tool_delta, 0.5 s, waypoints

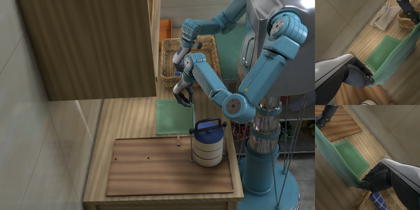R 62 1048 1534, 35 94 4, -93 35 -11, 0, tips 16 39 125, 22 51 126, 5 48 125. L 57 1048 1300, 34 94 -5, 93 -35 -15, 0, tips 16 -38 125, 22 -52 126, 3 -48 126. Base. Camera 1221, -5 63 78, 100 7 0

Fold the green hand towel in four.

R507448504497499501500t505541477i496472485m500489493 L506553504503500500500t504459477i497526486m502514491
